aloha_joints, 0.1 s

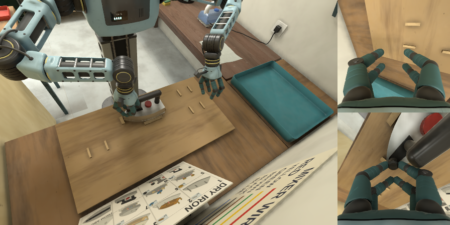R joints 75 45 -87 115 -106 89 -155, 417 -145 902, 3 -4 -100, 71 70 -1, 16, tips 19 -17 131, 19 15 131, -19 6 128, -19 -6 128. L joints 89 63 -100 119 -119 67 -116, 502 230 934, 43 0 -91, -91 0 -43, 40, tips 19 28 131, 19 -28 131, -19 -28 131, -19 28 131. Torso joints 710. Base. Camera 803 -249 1507, -42 36 -83, 49 86 13
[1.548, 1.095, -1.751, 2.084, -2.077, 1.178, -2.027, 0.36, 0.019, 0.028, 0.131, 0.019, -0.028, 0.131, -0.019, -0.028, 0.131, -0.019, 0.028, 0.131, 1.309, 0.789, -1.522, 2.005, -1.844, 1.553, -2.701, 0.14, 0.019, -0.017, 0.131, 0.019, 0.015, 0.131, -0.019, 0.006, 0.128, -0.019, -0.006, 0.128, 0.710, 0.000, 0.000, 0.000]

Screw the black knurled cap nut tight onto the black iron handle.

[1.548, 1.095, -1.751, 2.084, -2.078, 1.178, -2.027, 0.36, 0.019, 0.028, 0.131, 0.019, -0.028, 0.131, -0.019, -0.028, 0.131, -0.019, 0.028, 0.131, 1.300, 0.784, -1.528, 1.998, -1.854, 1.546, -2.685, 0.01, 0.019, -0.006, 0.127, 0.019, -0.001, 0.124, -0.019, 0.000, 0.124, -0.019, 0.000, 0.125, 0.710, 0.000, 0.000, 0.000]
